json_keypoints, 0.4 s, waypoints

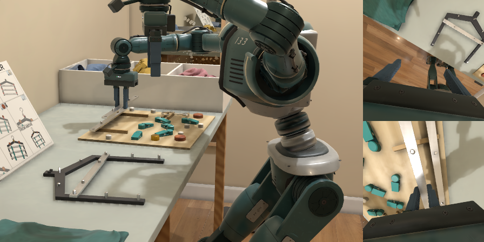R 437 -459 80, 0 0 -100, 94 -34 0, 19. L 371 330 346, 0 0 -100, 0 -100 0, 110. Base. Camera 451 1630 556, -11 -96 -25, -99 11 2
{"right": {"points": [437.0, -458.8, 199.8, 418.3, -452.7, 79.8, 455.3, -466.0, 79.8]}, "left": {"points": [370.7, 329.9, 466.4, 370.7, 264.9, 346.4, 370.7, 394.9, 346.4]}, "base": [0.0, 0.0, 0.000]}

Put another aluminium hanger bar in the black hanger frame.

{"right": {"points": [438.9, -294.9, 216.6, 424.0, -290.9, 96.6, 452.8, -300.3, 96.6]}, "left": {"points": [370.7, 330.1, 466.3, 370.8, 265.0, 346.3, 370.8, 395.0, 346.3]}}
